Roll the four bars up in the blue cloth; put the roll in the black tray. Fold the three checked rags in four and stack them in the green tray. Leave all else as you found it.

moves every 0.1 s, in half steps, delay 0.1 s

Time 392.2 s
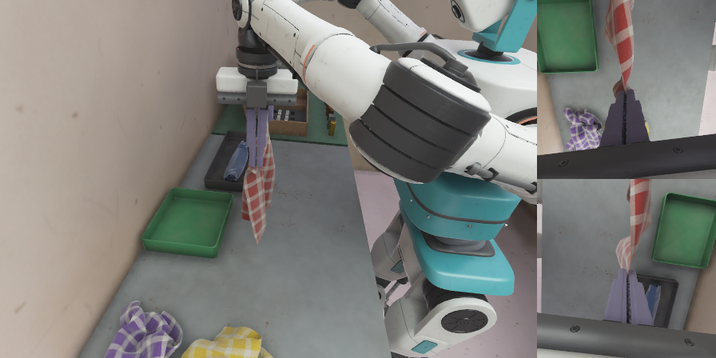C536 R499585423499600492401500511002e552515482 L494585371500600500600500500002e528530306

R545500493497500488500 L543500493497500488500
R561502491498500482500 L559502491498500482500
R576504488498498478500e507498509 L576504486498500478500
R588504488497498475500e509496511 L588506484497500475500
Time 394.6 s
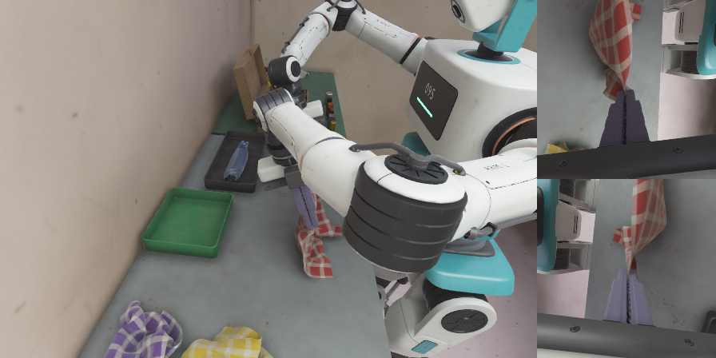C536 R529620417533594488406534509002e545530485 L524620365534594496594466501002e527548298

R437558507501500510500 L437560507501500510500
R439556507501500510500 L439558505501500510500
R441554507501500510500e484530480 L441552506501500510500
R443550508501502508500e485526476 L443550506501502508500
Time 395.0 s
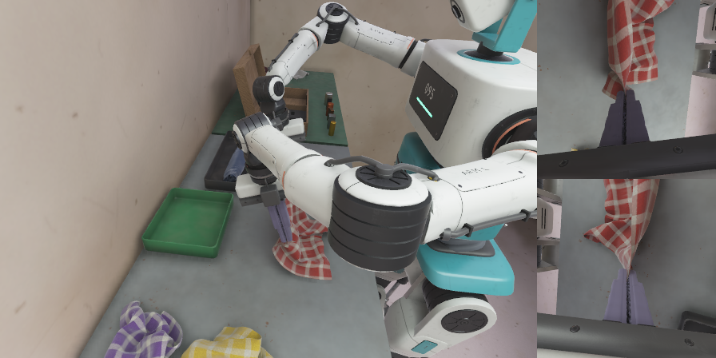C536 R517632419527596489404528509002e541538481 L511632366529596497596471500002e525554302

R447546506 L447548506501500506500
R451544507502500504500 L451546505
R453542507 L451542505
R455540505500500502500 L453540505
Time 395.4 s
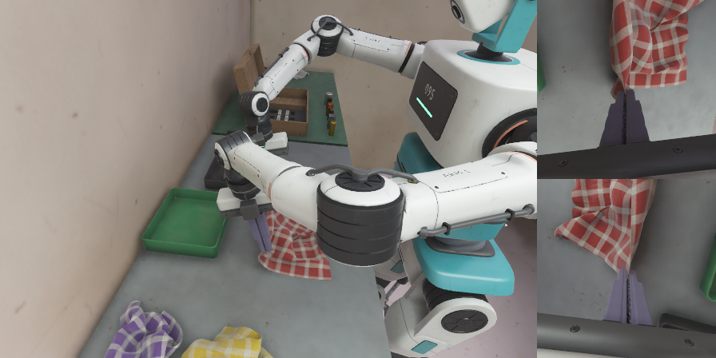C536 R505643420524596489404525509002e537546475 L500643368525597498597475500002e522560308

R457540505 L455540503
R457540505500500500500 L457540503
R459536506 L459536504500502500500
R465530504500500500500 L465530504
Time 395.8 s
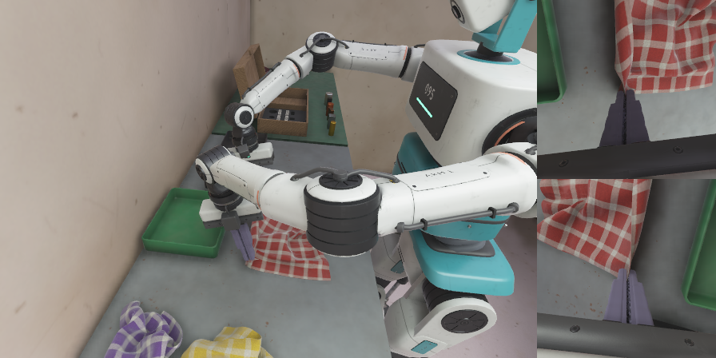C536 R496652421524596489404525509002e535556469 L490651369525597498597475500002e521565316

R473522503 L473520503
R484514502500500500500 L484514500
R492506501 L492508499
hold
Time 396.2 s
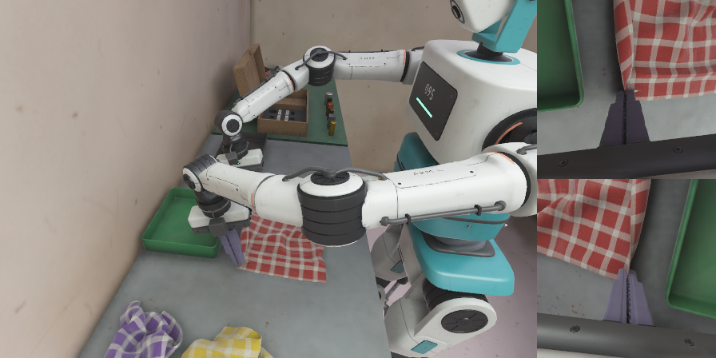C536 R490657422525596489404526509002e534563463 L484656369526597498597474499002e520569323

hold
hold
R496500502500500500510 L496498500498498500510
R494500503500500500520 L492498501498498500520
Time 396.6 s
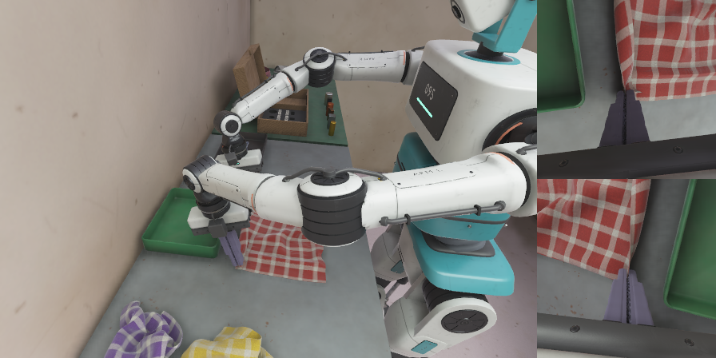C536 R490657422525596489404526509002e534563463 L484657369525597498597475500002e520569323

R492500503 L490498501500500500500
R488496501500500500529 L490496501500502500524
R486480498 L488482503500500500500
R486464500500500500509e497478490 L486468502500500500508
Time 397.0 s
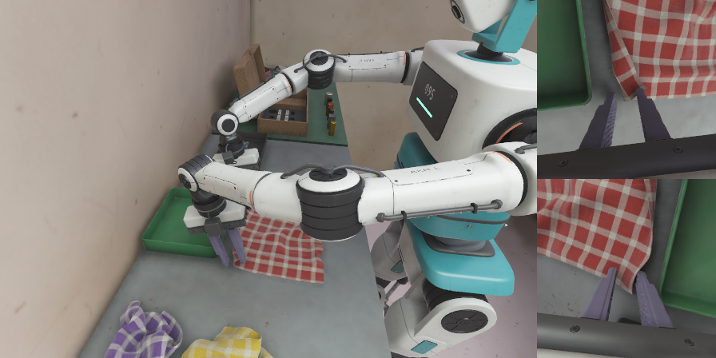C536 R488656422525596489404526509031e533564461 L482656369526597497597474500031e520569325

R486458500 L486464502
R490462501502500502503 L492468501500500500503
R506478499502500504500 L506482499502502502500
R526492499503500506500 L523492494501504506503
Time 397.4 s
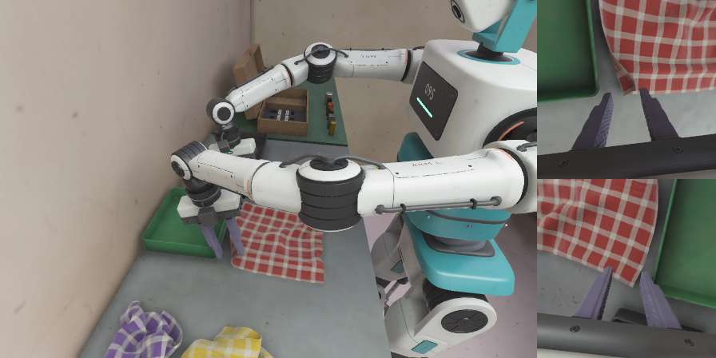C536 R485648422524597489404525509043e533559460 L480649370525597497597475500042e519566326

R549498495505500509500 L542500489503508510500
R567500493507500513505 L558500484504510515503
R581500491506500517500e519434548 L572500482504512517500e520472414
R592500490508500517503e521442543 L580498483504514519503
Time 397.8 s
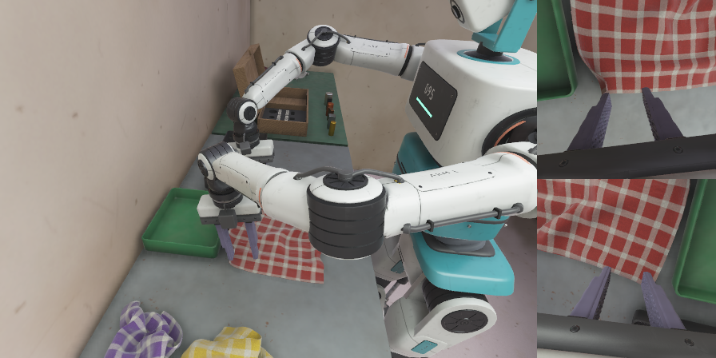C536 R497648421515599493402516510048e535550471 L490649367516599498599484493048e521563312

R592500490508500517500e519458532 L580500483504516517500
R584500489506500515503e514468520 L574502484502514514500
R565500493505500511500e509476509 L556500488503510510500
R545500497503500506500 L537500492501508506500
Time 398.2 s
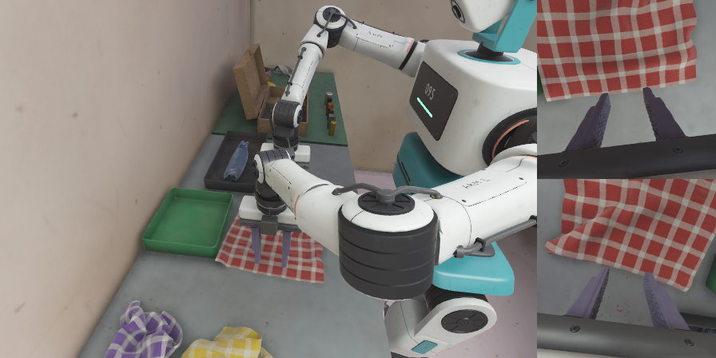C536 R515647419502600499401502511054e539539477 L506649363502600500598498483051e527558297

R522500498 L519500496500504504500
R508500499 L508500499500502500503
L502500500
hold
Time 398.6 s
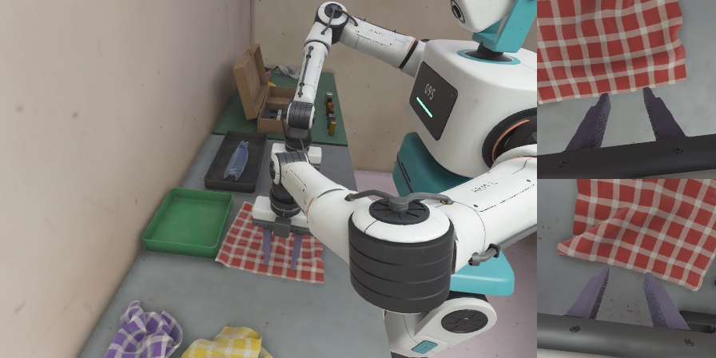C536 R519647419500600500401500511054e540537478 L509649363500600500598500480051e529557294

hold
hold
hold
L494510503500498500500
L485522504
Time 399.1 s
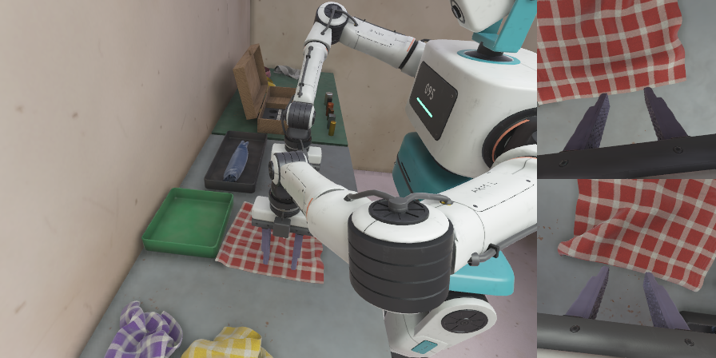C536 R519647419500600500401500511054e540537477 L509649363500600500598500480054e529557294

L477532508
L475538509500498500500
L477536509
L483530506
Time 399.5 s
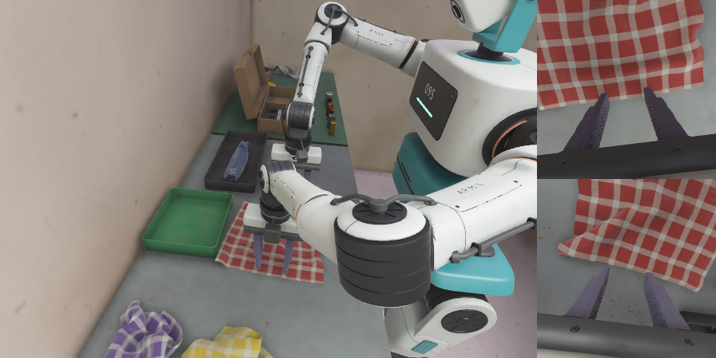C536 R519647419500600500401500511054e540537477 L504656364501600500598499482054e527561297

L489520505
L498512502
L500506500
hold
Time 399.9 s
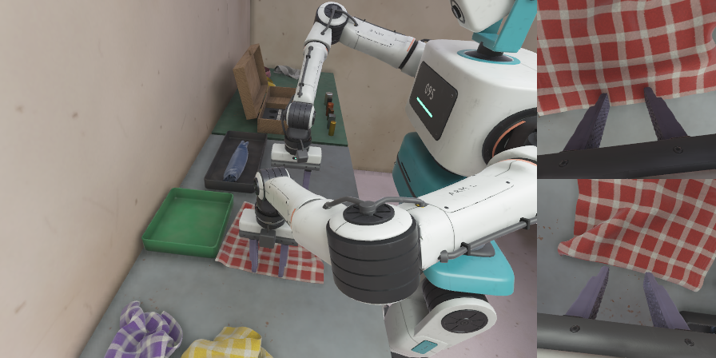C536 R519647419500600500401500511054e540537477 L503660365500600500598500482054e526564300

hold
L500504500500500500490
L500504500500500500490
L500504500500500500490
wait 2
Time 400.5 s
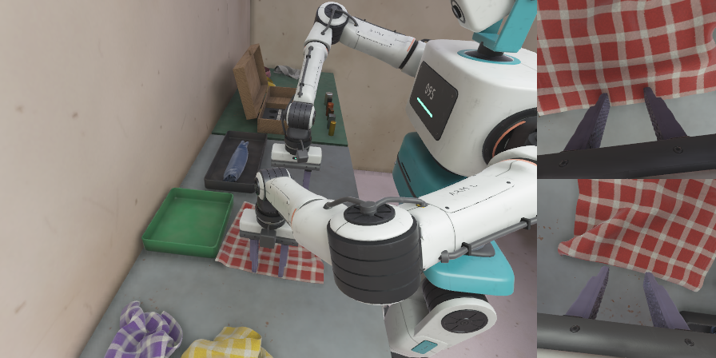C536 R519647419500600500401500511054e540537477 L503660365500600500598500482045e526564300

L502504498500500500503
L502504498500500500497
hold
hold
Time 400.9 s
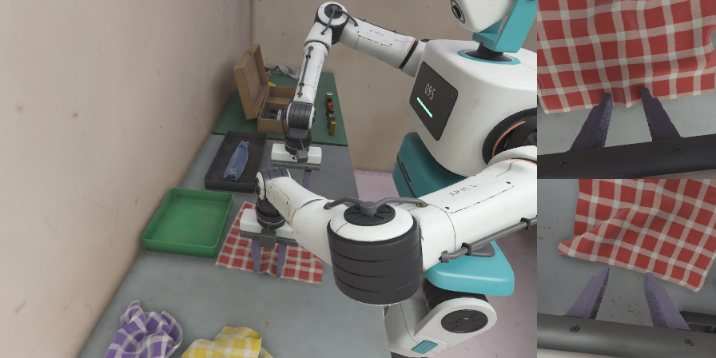C536 R519647419500600500401500511054e540537477 L503660365500600500598500482044e526564300

hold
L500504498
hold
L500504498500500500492
hold
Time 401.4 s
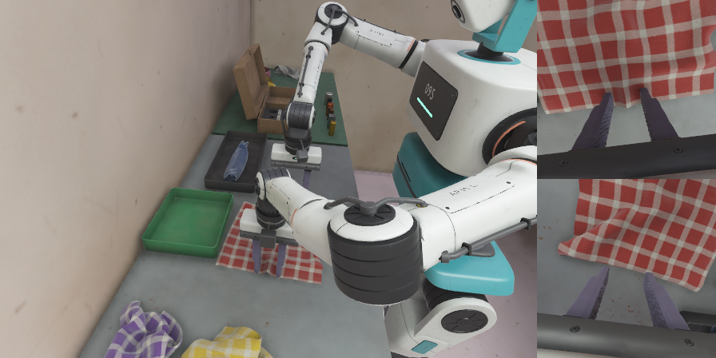C536 R519647419500600500401500511054e540537477 L503660365500600500598500482035e526564300

hold
hold
L500504496498500500495
hold
hold
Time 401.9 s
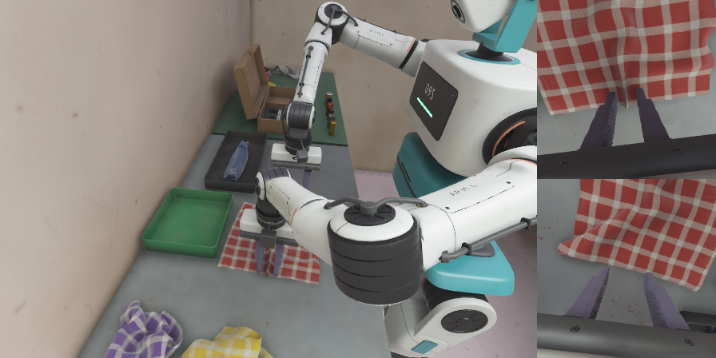C536 R519647419500600500401500511054e540537477 L503660365500600500598500482030e526564300

hold
L500504496500500500494
hold
L500504496
hold
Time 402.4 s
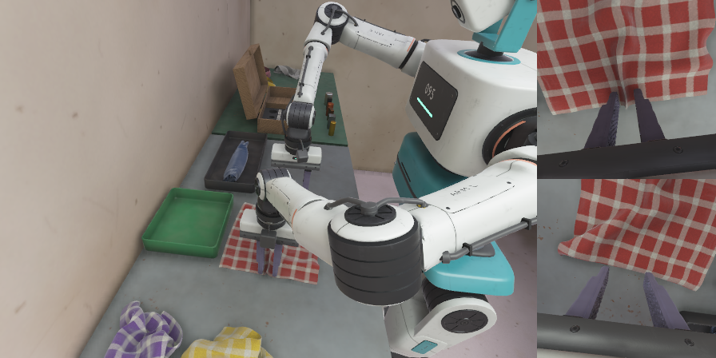C536 R519647419500600500401500511054e540537477 L503660365500600500598500482024e526564299

L498504496500498500494
hold
L501504494500500500494
hold
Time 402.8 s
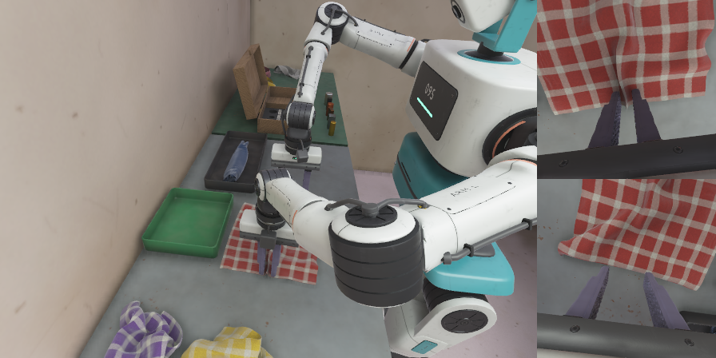C536 R519647419500600500401500511054e540537477 L503660365500600501598500482013e526564299

L499504494498500500494
L499504494498500500494
L499502494
hold
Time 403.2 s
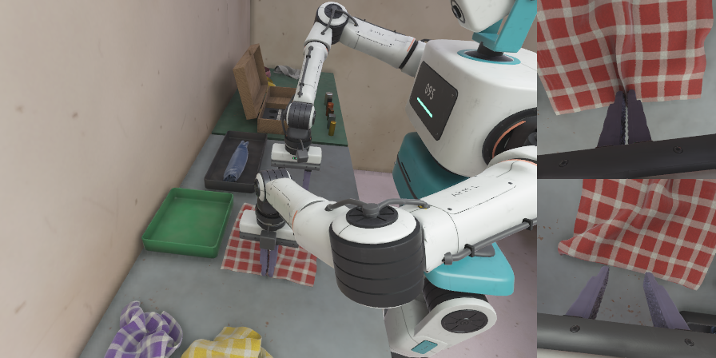C536 R519647419500600500401500511054e540537477 L503660364500600500598500482005e526564299

L500504496500500500495
hold
hold
hold
R498500496 L499498490
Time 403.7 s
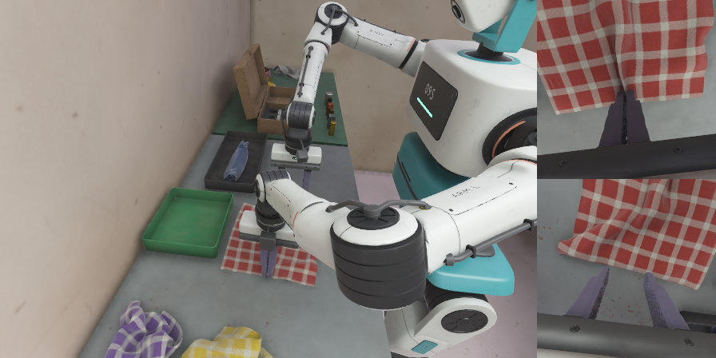C536 R519647419500600500401500511054e540537477 L502660364500600500598500482003e527564298

R499500494 L500494482
R501500490 L501494476
R504500486 L501496474500498500500
R504500482 L501498470
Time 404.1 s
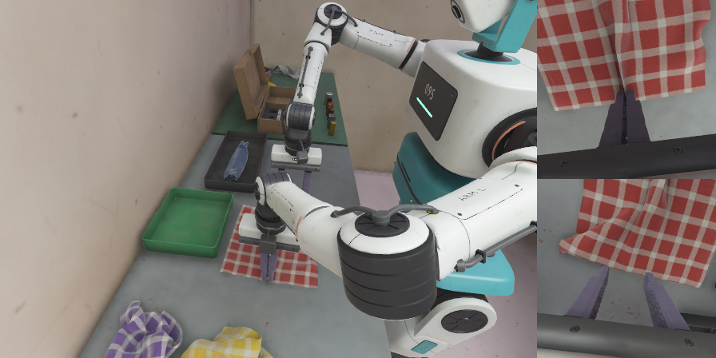C536 R519647417500600500401500511054e539537477 L503659360500600500598500482003e528563296

R502500480 L504500468
R502502480 L508500467500498500500
R504502482 L508500467498496500500
R504500482 L508500469
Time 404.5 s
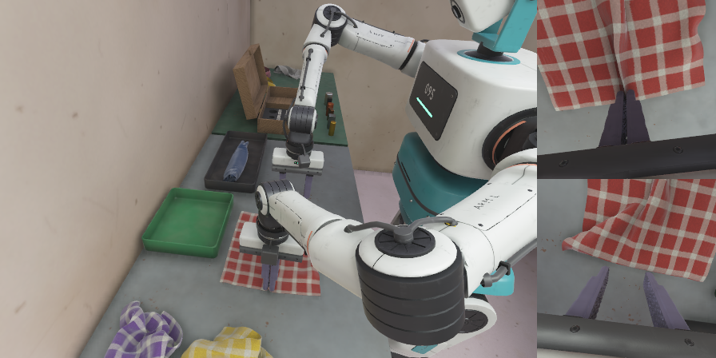C536 R520647413500600500401500511054e538538473 L504659353500600500599500484003e531562290

R504500484 L507500475500498498500
R501500488 L506500481
R501500492 L503500488500498500500
L503502494
